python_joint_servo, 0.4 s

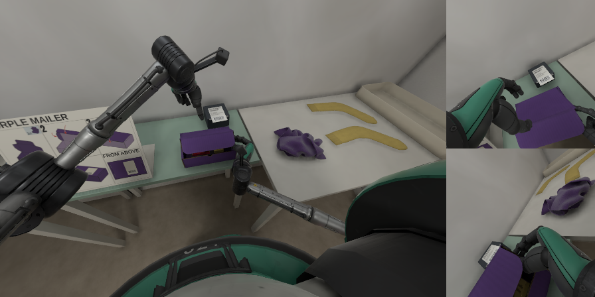R joints 3 32 -45 110 -52 -69 172, 486 -169 102, 92 29 -26, 28 -96 -8, 0, tips 16 37 124, 23 51 125, 6 51 126, -10 43 56, -22 42 51. L joints 63 14 -56 98 32 -96 68, 514 -41 259, -4 -17 -99, -100 -8 5, 58, tips 15 -10 124, 24 -83 125, 6 -83 125, -10 -40 66, -21 -39 59. Torso joints 328. Base. Camera 95 -19 577, 59 -15 -79, -24 -97 1
right.servo_j([0.059, 0.567, -0.784, 1.927, -0.912, -1.208, 3.007])
right.gripper.move(0.000)
right.move_thumb(0.016, 0.037, 0.124)
right.move_index(0.023, 0.051, 0.125)
right.move_middle(0.006, 0.051, 0.126)
right.move_ring(-0.010, 0.043, 0.056)
right.move_little(-0.022, 0.042, 0.051)
left.servo_j([1.099, 0.245, -0.984, 1.716, 0.555, -1.679, 1.183])
left.gripper.move(0.058)
left.move_thumb(0.015, -0.010, 0.124)
left.move_index(0.024, -0.083, 0.125)
left.move_middle(0.006, -0.083, 0.125)
left.move_ring(-0.010, -0.040, 0.066)
left.move_little(-0.021, -0.039, 0.059)
torso.move(0.328)
base.move(0.000, 0.000, 0.000)

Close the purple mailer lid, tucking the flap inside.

right.servo_j([0.060, 0.567, -0.784, 1.925, -0.911, -1.205, 3.008])
right.move_thumb(0.015, 0.050, 0.120)
right.move_index(0.023, 0.048, 0.123)
right.move_middle(0.006, 0.046, 0.123)
left.servo_j([1.050, 0.207, -1.075, 1.676, 0.552, -1.666, 1.107])
left.move_little(-0.022, -0.040, 0.059)
